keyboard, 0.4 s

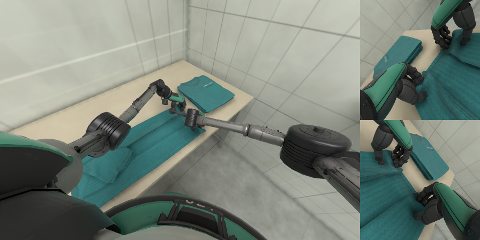R 79 560 402, 0 100 0, 48 0 88, 28, tips 15 24 125, 21 68 126, 4 66 125, -12 62 122, -27 66 109. L -15 560 531, 1 100 0, -96 1 -27, 27, tips 14 -23 125, 21 -66 126, 4 -65 125, -13 -62 122, -28 -64 109. Base. Head 14 49. Camera 1378, -1 78 63, 100 1 0

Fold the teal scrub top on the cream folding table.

R> a2 s2 x18 thumb 1 7 0 index 0 -7 0 middle 0 -6 0 ring 0 -7 0 little 0 -7 0 L> a2 s1 x18 thumb 0 -5 -1 index 0 5 -1 middle 0 6 0 ring 0 8 0 little 0 6 0
